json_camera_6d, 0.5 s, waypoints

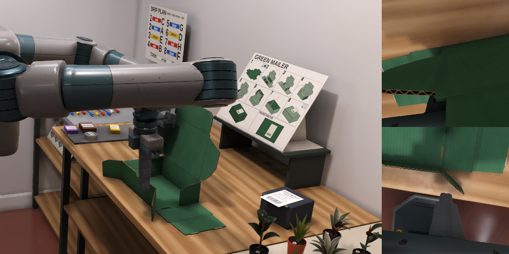R -132 167 1521, -4 94 33, 51 31 -80, 0. L -122 94 1816, -14 95 28, 49 31 -81, 0. Base. Camera 721, 11 -95 -29
{"right": {"position": [-0.132, 0.167, 1.521], "rotation": [0.857, -0.136, 0.496, 0.513, 0.309, -0.801], "gripper": 0.000}, "left": {"position": [-0.122, 0.094, 1.816], "rotation": [0.857, -0.023, 0.514, 0.495, 0.311, -0.811], "gripper": 0.000}, "base": [0.000, 0.000, 0.000]}

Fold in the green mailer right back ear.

{"right": {"position": [-0.132, 0.213, 1.536], "rotation": [0.855, -0.131, 0.502, 0.517, 0.306, -0.800], "gripper": 0.000}, "left": {"position": [-0.123, 0.115, 1.823], "rotation": [0.857, -0.005, 0.516, 0.491, 0.312, -0.813], "gripper": 0.000}, "base": [0.000, 0.000, 0.000]}
